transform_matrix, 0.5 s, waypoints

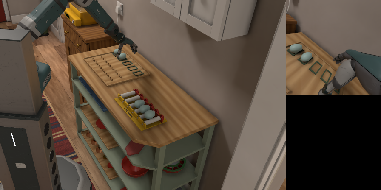R 552 -428 118, 13 5 -99, 61 -79 4, 96, tips 15 -10 123, 21 103 125, 4 103 125. Base. Camera -1063 -580 976, 81 1 -59, 6 -100 6
matrix: 0.782 0.610 0.129 0.552 0.609 -0.791 0.048 -0.428 0.132 0.041 -0.990 0.118; gripper: 0.096; thumb: 0.015 -0.010 0.123; index: 0.021 0.103 0.125; middle: 0.004 0.103 0.125
base: 0.000 0.000 0.000

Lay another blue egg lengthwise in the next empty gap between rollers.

matrix: 0.785 0.580 0.216 0.667 0.562 -0.814 0.147 -0.394 0.261 0.006 -0.965 0.098; thumb: 0.015 -0.010 0.124; middle: 0.004 0.104 0.125
base: 0.000 0.000 -0.001
